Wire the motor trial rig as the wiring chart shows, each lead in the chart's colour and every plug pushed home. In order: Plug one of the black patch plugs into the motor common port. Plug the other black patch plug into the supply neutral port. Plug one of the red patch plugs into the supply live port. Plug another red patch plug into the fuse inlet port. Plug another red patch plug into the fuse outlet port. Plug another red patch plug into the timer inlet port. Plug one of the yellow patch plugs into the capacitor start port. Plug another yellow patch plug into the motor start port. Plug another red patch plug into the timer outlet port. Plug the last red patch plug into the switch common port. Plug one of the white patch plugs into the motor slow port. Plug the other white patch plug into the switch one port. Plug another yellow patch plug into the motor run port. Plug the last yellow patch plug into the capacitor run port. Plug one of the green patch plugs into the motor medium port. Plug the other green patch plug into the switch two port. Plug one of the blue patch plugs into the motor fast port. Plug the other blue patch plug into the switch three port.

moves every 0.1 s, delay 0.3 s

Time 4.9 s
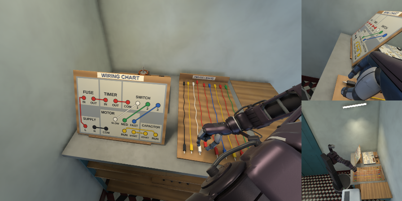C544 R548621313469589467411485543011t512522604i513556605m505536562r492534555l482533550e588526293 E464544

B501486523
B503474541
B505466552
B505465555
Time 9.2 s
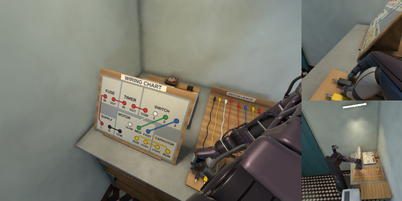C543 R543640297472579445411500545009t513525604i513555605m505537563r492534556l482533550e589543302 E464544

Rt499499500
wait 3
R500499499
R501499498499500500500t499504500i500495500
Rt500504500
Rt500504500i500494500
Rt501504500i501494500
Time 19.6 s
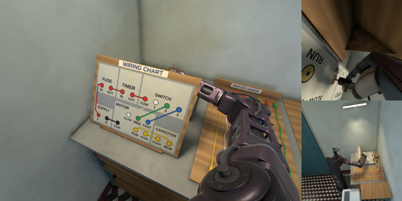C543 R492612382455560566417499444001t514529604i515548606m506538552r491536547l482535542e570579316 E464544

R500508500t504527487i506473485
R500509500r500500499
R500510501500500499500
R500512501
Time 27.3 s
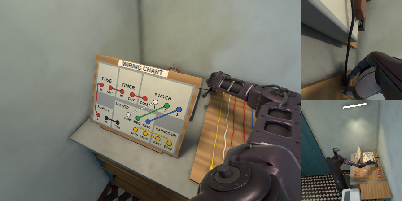C543 R589623401564575516477500597005t512527605i513552605m505536562r492534555l482533550e582566310 E464544

Rt501504498i501495498
Rt501510496i502490496m500500498r500500498l501500499
Rt502515494i503485494m501500497l501500498
Ri502486494r500500498
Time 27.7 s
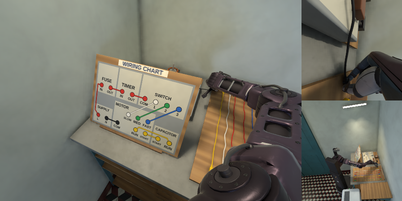C543 R589623401564575516477499597002t512529605i513550606m505536562r492534555l482533550e582566310 E464544

Rt502515494m500500497r500500498l501500498
Rt502515495i502486494m500500497r500500498l501500498
Rr500500498
hold
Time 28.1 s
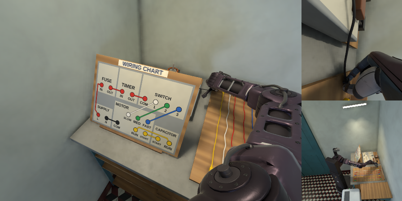C543 R589623401564575516477499597000t513529604i513549605m506536559r492534553l483533548e582566310 E464544

Rm500500497r500500498l500500498
hold
R499496499
R499490499m500501498r500500498l500501499
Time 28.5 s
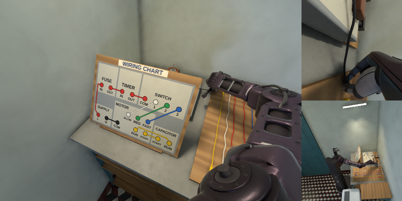C543 R589623401564575516477499597000t512530604i515549605m505536556r492534551l483533546e582566310 E464544

R499483500502499503500
R497479501506498508500
R494476500509497512500
R491473497510496514500t503515495r500501499l500501499
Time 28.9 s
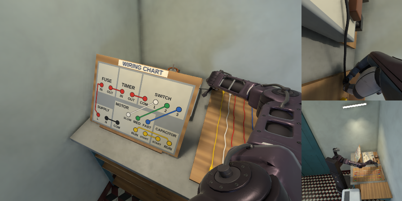C543 R589619401563576517476498597001t512530604i515549605m505537553r492534549l482533544e583564309 E464544

R488470490510494515500
R486469482508493516500
R484470474505492517500
R483471468502491518500t504515494r499501499
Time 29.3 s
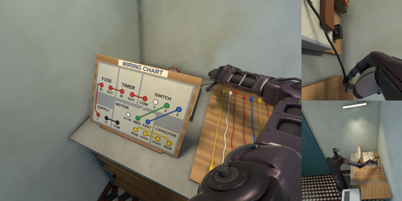C543 R585609401547583531473481594001t512530604i515549605m505537553r492535548l482534543e588554304 E464544

R482474464499491518500
R482477461496491517500
R483482461494491516500
R484486464493491516500
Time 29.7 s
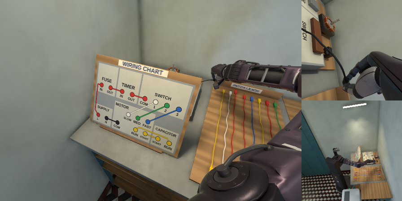C543 R578598390522590538468469590001t513530604i515549605m505537553r491535547l482535543e594537293 E464544

R486490469492493515500
R488494474492494512500
R491497481493495509500
R495499490
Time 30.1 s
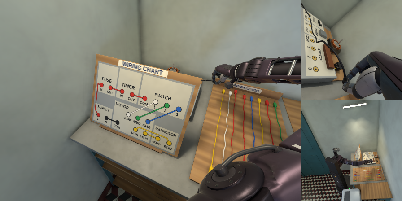C543 R571592375498595532465470589001t514530604i515549605m505537553r491536547l482535543e591521286 E464544

hold
hold
hold
Rt503514495i500485494r500501500
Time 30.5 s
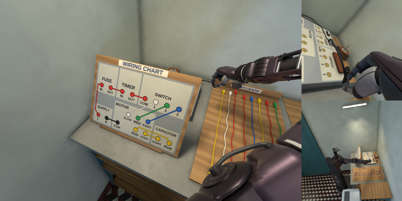C543 R569591370489596526463472589001t514530604i515549605m505537553r491536547l482535543e587514286 E464544

hold
Re494495506
Re488490510
R498500500500500500500e483488513
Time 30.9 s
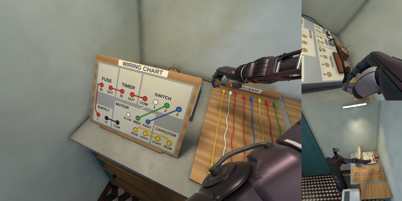C543 R569591370489596525463472589001t515530604i513549605m505537553r491536547l482535543e587514287 E464544

R498500500e480488515
Re476487518
Re473487520
Rt500514495e474490519
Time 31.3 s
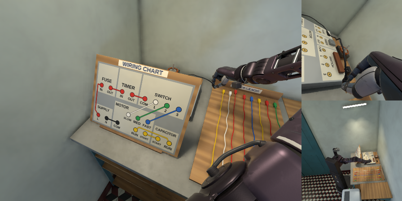C543 R569591370489596525463472589001t516530604i513549605m505537553r491536547l482535543e581510291 E464544

hold
hold
hold
hold
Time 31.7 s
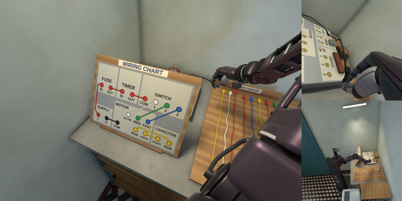C543 R569591370489596525463473589001t515530604i513549605m505537553r491536547l482535543e572505297 E464544

R499495499t499514495e498496502
R499487499e498488502
R499478499e499480501
R499474499e499477500
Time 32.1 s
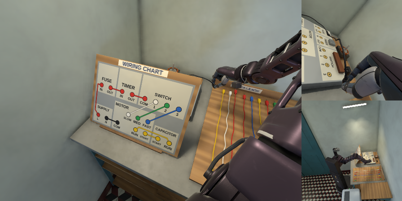C543 R569591370489596525463472589001t515530604i513549605m505537553r491536547l482535543e571505297 E464544

R499474499e499477500
R499478500e500479501
R499485500e503484503
hold
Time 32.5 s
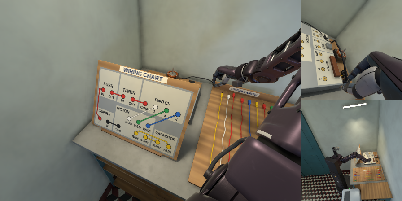C543 R569589370489596525463472589001t514530604i513549605m505537553r491536547l482535543e570504297 E464544

hold
hold
hold
hold
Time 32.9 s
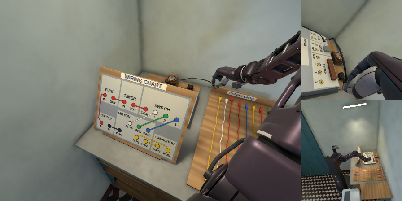C543 R569592370489596525463472589001t514530604i513549605m505537553r491536547l482535543e571506298 E464544

Rt499514495i503485494
hold
hold
hold
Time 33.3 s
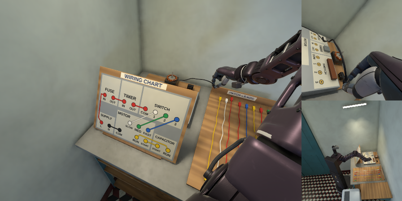C543 R569591370489596525463472589001t514530604i513549605m505537553r491536547l482535543e571505298 E464544

B503501502
B512506511
Rt504514495 B525514523
B536520532
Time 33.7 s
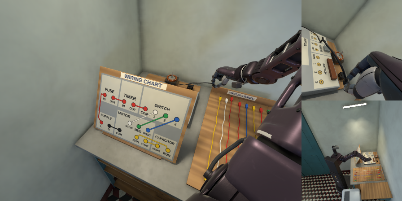C543 R569591370489596525463472589000t511530604i514549605m505537553r491536547l482535543e571505298 E464544

B541522535
B537520532
B525513522
B512506510
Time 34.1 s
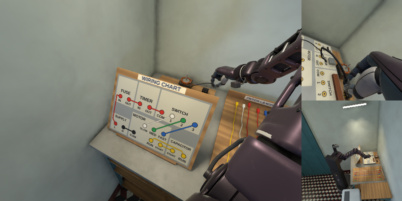C543 R569591370489596525463473589001t511530604i514549605m505537553r491536547l482535543e571505298 E464544

B510504509
B521508518
B535513528
R489500505t504514495 B543516534
